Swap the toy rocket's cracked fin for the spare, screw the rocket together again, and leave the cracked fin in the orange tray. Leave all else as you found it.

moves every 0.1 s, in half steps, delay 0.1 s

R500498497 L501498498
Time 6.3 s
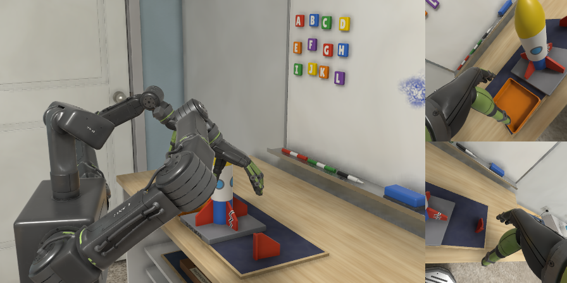C515 R511607544500600500599500511096t515488623i521606624m504606625r487607622l472604602e486575465 L477614637500600500401499488096t515512623i521394624m504394625r487393622l472396602e387599652

R500496497 L501494498
R501488498e500488503 L500486497e500490500
R501476498e500476503 L500476497e499478502
R500466497e500466503 L501466498e499468502
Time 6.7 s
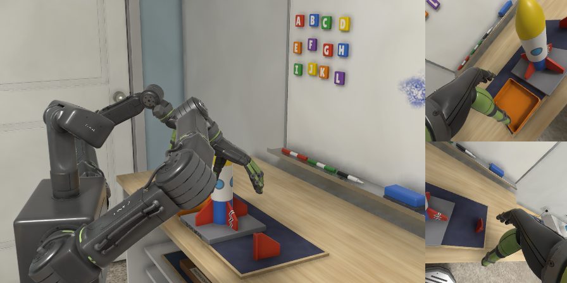C515 R511605544500600500599500511096t515488623i521606624m504606625r487607622l472604602e486574466 L477612637500600499401499488096t515512623i521394624m504394625r487393622l472396602e387598652

R500458497e500460503 L501458498e500460500
R501450498e498454503 L500448497e501454498
R500448500e496454505 L500446497e501454498
R498454499e498458503 L500452497e503458500
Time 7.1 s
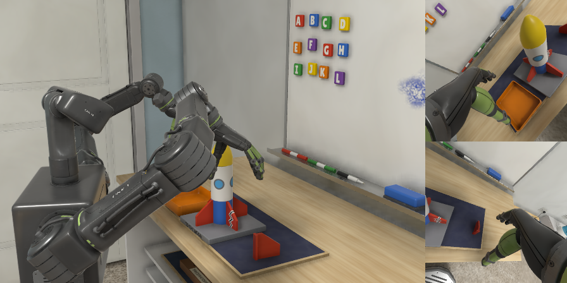C515 R512595544501600500599499511096t515488623i521606624m504606625r487607622l472604602e486565466 L477603637499600500401499488096t515512623i521394624m504394625r487393622l472396602e387589651

R500458497e500460503 L501456498e502460501
R500458497e502460501 L501458498e500460500
R500456497e499458502 L500456497e500460500
R500460497e499460502 L500458497e500462500
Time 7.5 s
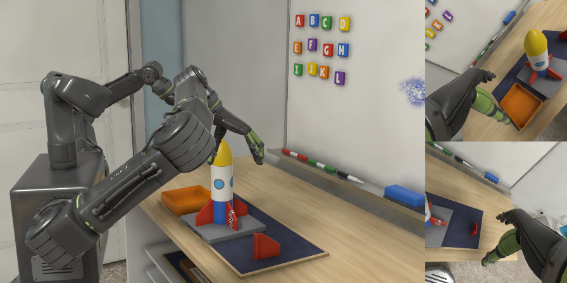C515 R511586544500600500599500511096t515488623i521606624m504606625r487607622l472604602e486556466 L477593638499600500401499488096t515512623i521394624m504394625r487393622l472396602e387580651

R500462497e502462501 L500460497e502464501
R500460497e502460501 L500460497e500462503
R500456497e500456503 L500456497e499460502
R500458497e499456502 L500456497e500458500
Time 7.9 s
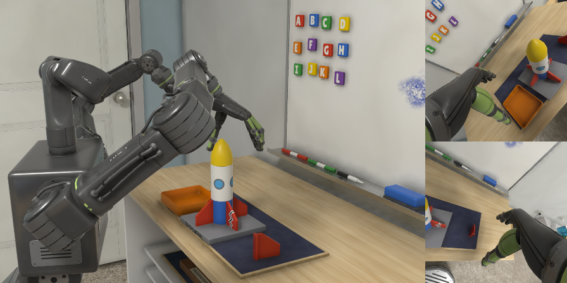C515 R511577544500600500599500511096t515488623i521606624m504606625r487607622l472604602e486547466 L477585637499600500401499488096t515512623i521394624m504394625r487393622l472396602e387571651

R500458497e499458502 L500456497e500460500
R500456497e500460503 L500456497e500460500
R500456497e500458503 L500456497e500460500
R498458499e500458503 L500458497e500460500
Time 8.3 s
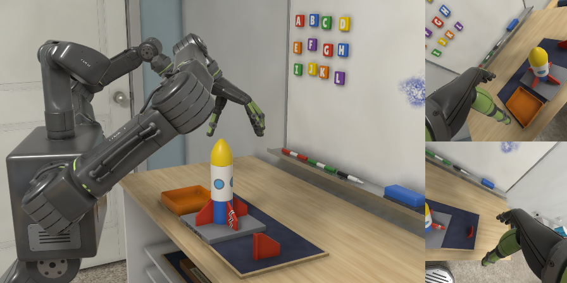C515 R511568544500600500599500511096t515488623i521606624m504606625r487607622l472604602e486538466 L477575637499600500401499488096t515512623i521394624m504394625r487393622l472396602e387562651

R498458499e500458503 L500458497e500462500
R500458497e500460503 L498456499e500462500
R500464497e502462501 L498462499e499464502
R498474496e503466500 L500472497e498472503
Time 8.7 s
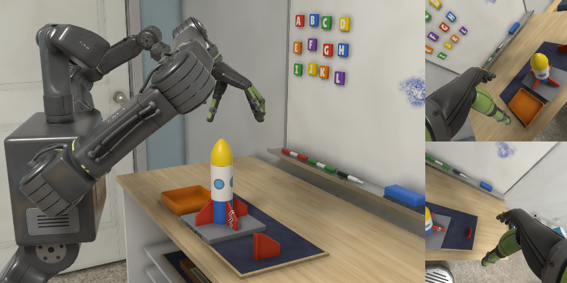C515 R512559544500600500599500511096t515488623i521606624m504606625r487607622l472604602e486529466 L477567638499600500401499488096t515512623i521394624m504394625r487393622l472396602e387553651

R498486496e503480500 L500484497e499484502
hold
L498498496
hold
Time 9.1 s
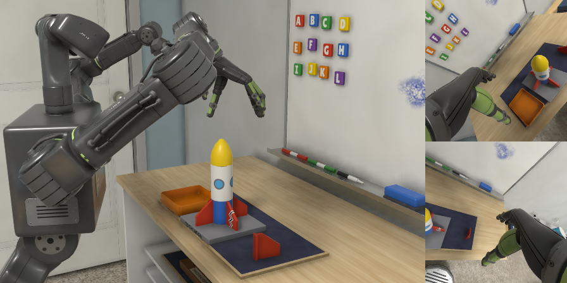C515 R512557544500600500599500511096t515488623i521606624m504606625r487607622l472604602e486525465 L477565638499600499401499488096t515512623i521394624m504394625r487393622l472396602e387549652

hold
hold
B500503503
B500511512
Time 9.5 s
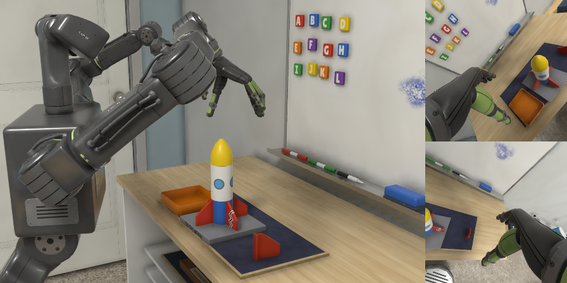C515 R512557544500600500599500511096t515488623i521606624m504606625r487607622l472604602e486525465 L477564637499600500401499488096t515512623i521394624m504394625r487393622l472396602e387549652

B500522526
B499533539
B498542548
B498548553
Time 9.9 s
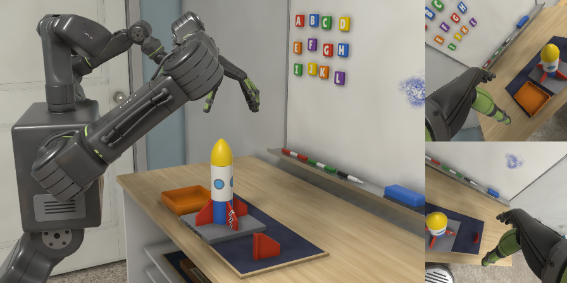C515 R508557563500600501598500520096t515488623i521606624m504606625r487607622l472604602e489525480 L466564653499600500402499479096t515512623i521394624m504394625r487393622l472396602e377549658

R495496503 B497550556
B497549556
B498545551
B499538543
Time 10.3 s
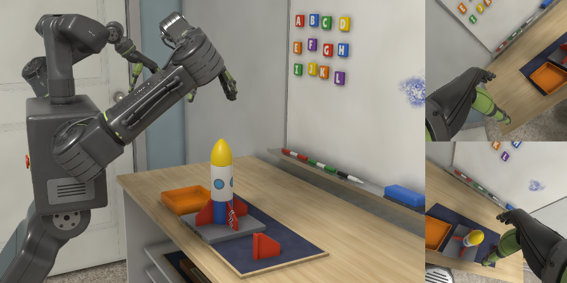C515 R495557602501600500593500536096t515488623i521606624m504606625r487607622l472604602e491524515 L438565684500600499407499463096t515512623i521394624m504394625r487393622l472396602e350549672

B499528532
B499516520
hold
hold
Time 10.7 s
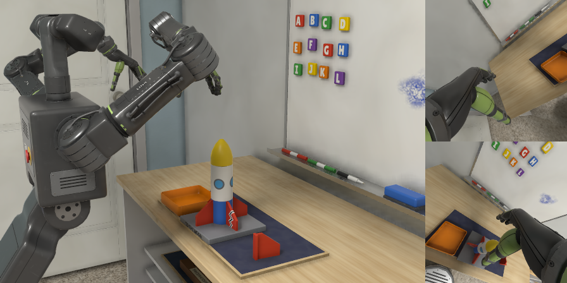C515 R486557620501600500590500544096t515488623i521606624m504606625r487607622l472604602e489525535 L422565696500600499410499456096t515512623i521394624m504394625r487393622l472396602e333548678

hold
hold
hold
hold
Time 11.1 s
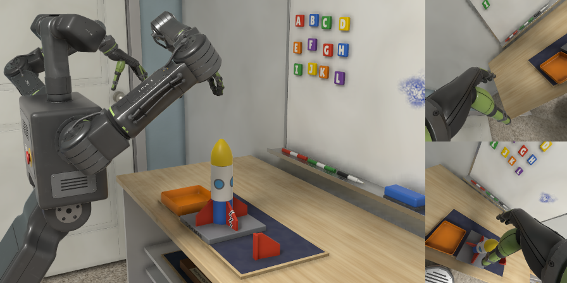C515 R487557618500600500590500544096t515488623i521606624m504606625r487607622l472604602e489525535 L424564694500600500410499456096t515512623i521394624m504394625r487393622l472396602e333549678

hold
hold
hold
hold
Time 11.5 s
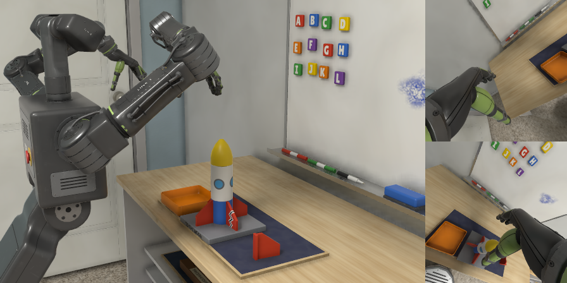C515 R487557619501600500590500544096t515488623i521606624m504606625r487607622l472604602e489525536 L423564695500600499410499456096t515512623i521394624m504394625r487393622l472396602e333549678

E496501
E476508
E445520
E412532
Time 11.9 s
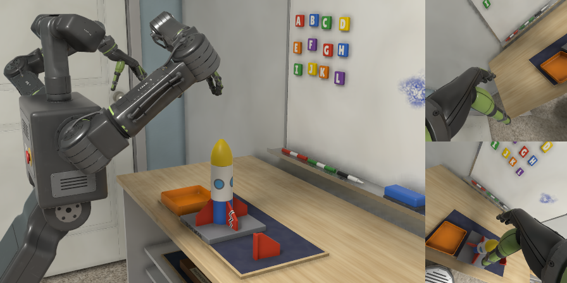C515 R487557619500600500590500544096t515488623i521606624m504606625r487607622l472604602e489525536 L423564695500600499410499456096t515512623i521394624m504394625r487393622l472396602e333549678

E390539
E387540
E403535
E435523
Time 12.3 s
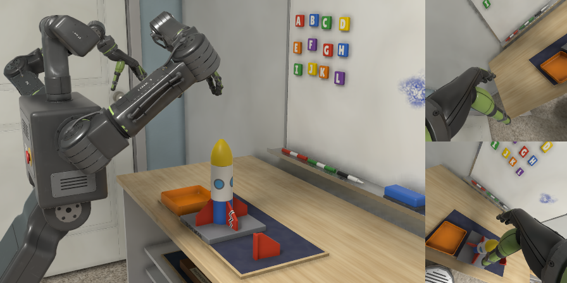C515 R487557618500600500590500544096t515488623i521606624m504606625r487607622l472604602e489525536 L423564695500600499410499456096t515512623i521394624m504394625r487393622l472396602e333549678

hold
hold
hold
hold
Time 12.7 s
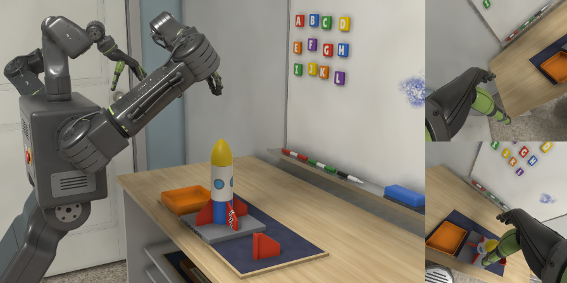C515 R487557619500600500590500544096t515488623i521606624m504606625r487607622l472604602e489525536 L423564695500600499410499456096t515512623i521394624m504394625r487393622l472396602e333549678

hold
hold
R505498497507518511500t500503501i500497501m500496500r500497500l500498501 L511514478499508496500t500497501i500503501m500504500r500504500l500502501
R509500499514540523500t500505501i500495501m500495500r500495500l500497502 L521532458499516491500t500496501i500505501m500505500r500505500l500503502
R515502498519560535500m500495500r500495500 L533550439499526489500t500495501m500505500r500505500
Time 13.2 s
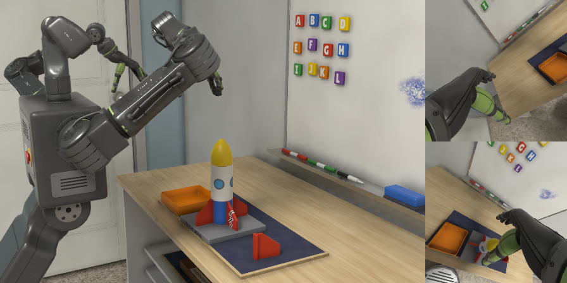C515 R487557619495600504594503535096t515489623i521604625m504604625r488605622l472603603e489525536 L425567692502600499409501459096t515511623i521396625m504396625r488395622l472397603e333550679

R518504497523574542500t500504500i500496500m500496500r500496500 L543562427498532485500t500494501i500506500m500505500r500505500
R523506494524584545500t500505501i500497500m500499500l500497501 L548570419499534483500t500494500i500505500m500505500r500505500l500503502
R523506492522588544500t500501500i500499500 L547570416499534483500t500495500i500505500m500505500r500505500l500504502
R524508491519590541500m500499500r500499500 L547572416496536484500t500496500i500505500m500505500r500505500
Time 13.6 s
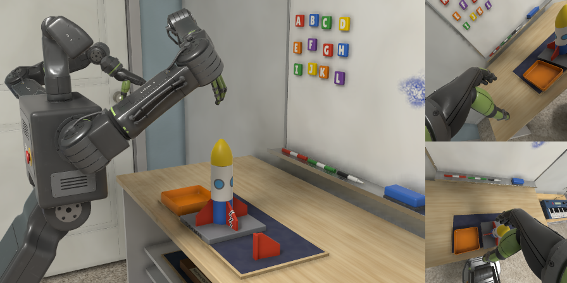C515 R491558620474592530593532483088t515495625i521598625m504600625r488600622l472600605e491528537 L434581677512599496402511482085t515503625i521404625m504402625r488402622l472400605e332558680

R524510491515592540500t500499500l501498501 L549572417496536484500t500496500i500505500m500505500r500505500
R523512486511592539500e505506497 L548574419497536482500t500495500i500505500m500505500r500505500l500502501
R524516484507594538500e506506494 L548574419499536483500i500505500m500505500r500505500
R523518480503594537500e507510496 L549574417499536483500t500496500i500505500m500505500r500505500l501502501
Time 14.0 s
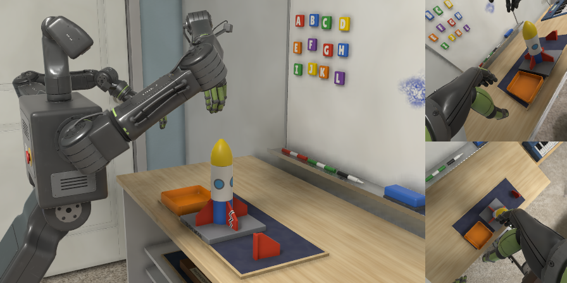C515 R496560619478579557550559437089t515495625i521599625m504599625r488599622l473597606e493530536 L445597659522597489403523508074t515498624i521410625m504408625r488408622l472403606e336562684

R524522478499594537500e507512496 L549572417497534482500t500496500i500505500m500505500r500505500l501503501
R522524477495594536500l500501500 L548574419497534482500t500496500i500505500m500505500r500505500l501504502
R518524474491596535500 L548574419499536483500t500496500i500505500m500505500r500505500l500503501
R515528471487594536500l500501500 L548574419499536483500t500496500i500505500m500505500r500505500l500507502
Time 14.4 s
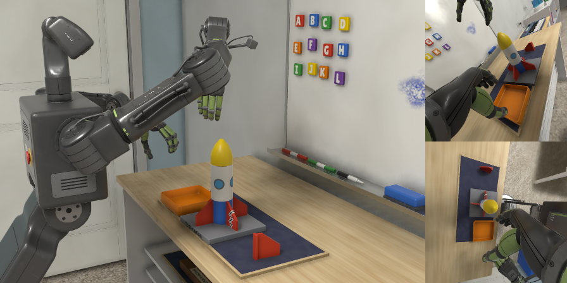C515 R502565615501577564481563424089t515495625i521599625m504599625r488599622l473598606e495533535 L456613641530593480412535532063t515494624i521416625m504414625r488414621l473407608e351575692

R513530471483594535500l500501499 L549572417496534484500t500496500i500505500m500505500r500505500
R509532471479592535500 L546570420498534485500t500496500i500505500m500505500r500505500l499503500
R507532471477592535500 L542566425498532485500t500496500i500505500m500505500r500505500l499499499
R502532471472590535500l499503499e509512490 L533554439498526487500t500496500i500505500m500505500r500505500l499498499
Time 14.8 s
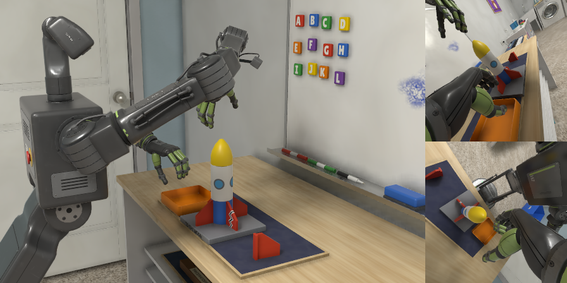C515 R506573609518587545421540454089t515495625i521599625m504599625r488599622l473596606e497536533 L466629623535589470428546553053t515489624i521422625m504420625r488420622l473417611e369596693

R500530473470590537500e509512490 L524536455499518491500t500496500i500505500m500505500r500505500l499497498
R499528475469586539500e510516488 L511518476501510496500t500496500i500505500m500505500r500505500l499497498
R499528477470578537500 L502504492501502498500t500495500i500505500m500505500r500505500l499494498
R498522480475562528500 Lt500495500i500505500m500505500r500505500l499492498
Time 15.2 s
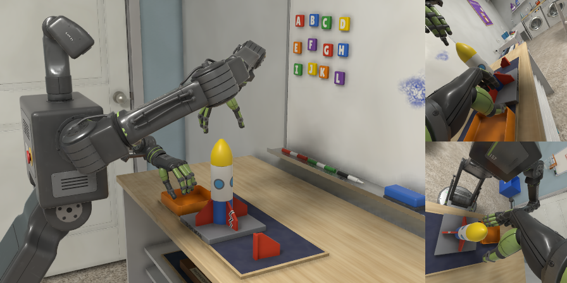C515 R506580603511599513401510509089t515495625i521599625m504599625r488599622l472599605e499539530 L471636615536587465438550560042t515484624i521428625m504427625r488426622l473418611e378605691

R498514487481544519500 Lt500495500i500505500m500505500r500505500
R499506491490524512500 Lt500495500i500505500m500505500r500505500
Lt500495500i500505500m500505500r500505500
L499498498t500495500i500505500m500505500r500505500
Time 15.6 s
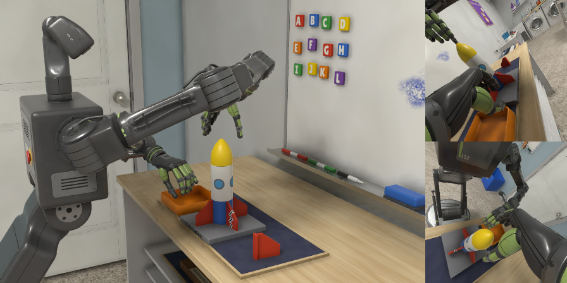C515 R505583600499600500407500536089t515495625i521599625m504599625r488599622l472599605e501541527 L471636615536587465437550560030t515478625i521434625m504433625r488433622l472410609e378605691

Lt499495500i500505500m500505500r500505500
Lt499495500i500505500m500505500r500505500
Lt500495500i500505500m500505500r500505500
Lt500495500i500505500m500505500r500505500
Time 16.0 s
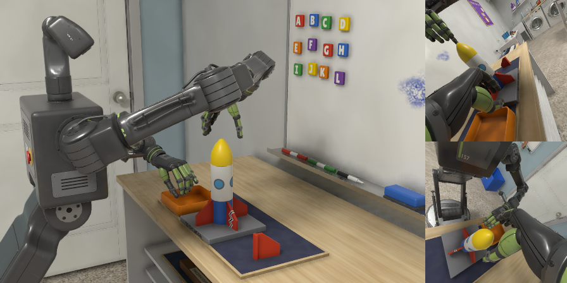C515 R505583600500600500407500536089t515495625i521599625m504599625r488599622l472599605e501541527 L471636615536587465437550560018t515473625i521440626m504439625r488439622l472410609e378605691

Lt500495500i500506500m500505500r500505500
R497498497 L499496498t500496500i500506500m500505500r500505500
R495496496 Lt500495500i500506500m500505500r500505500
Lt500495500m500505500r500505500
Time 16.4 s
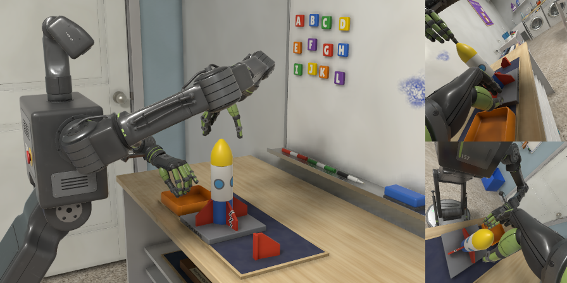C515 R505583600500600500407500536089t515495625i521599625m504599625r488599622l472599605e501541527 L471635615536587465437550560006t515467625i521447626m504445626r488445622l472410609e378605691

Lt500495500
Lt500495500
L499498498t500495500
R499510498t500504500i500495500m500495500r500495500l500496502 L503504490t500495500
